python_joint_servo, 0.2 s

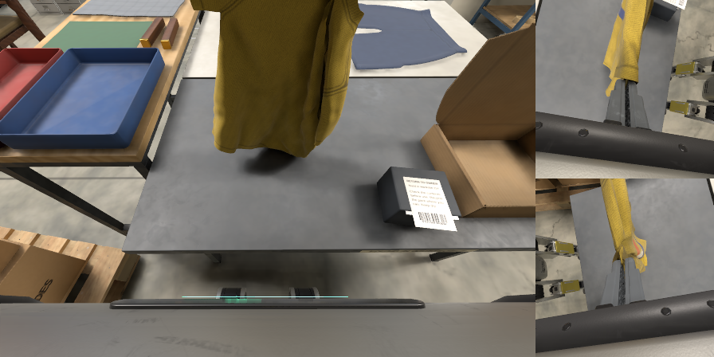R joints 110 44 -81 85 -53 88 -41, 464 -126 390, 0 57 -82, 100 0 0, 4. L joints 126 43 -106 84 -39 80 -49, 465 129 390, 0 -56 -83, -100 0 0, 2. Torso joints 409. Base. Head 0 58. Camera 109 0 467, 53 0 -85, 0 -100 0
right.servo_j([1.914, 0.766, -1.413, 1.477, -0.926, 1.533, -0.714])
right.gripper.move(0.004)
left.servo_j([2.202, 0.754, -1.848, 1.470, -0.683, 1.389, -0.862])
left.gripper.move(0.002)
torso.move(0.409)
base.move(0.000, 0.000, 0.000)
head.move(-0.002, 1.013)

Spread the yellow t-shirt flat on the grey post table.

right.servo_j([1.931, 0.754, -1.403, 1.438, -0.911, 1.560, -0.722])
left.servo_j([2.213, 0.747, -1.835, 1.432, -0.664, 1.422, -0.869])
left.gripper.move(0.003)
torso.move(0.410)
head.move(0.001, 1.012)
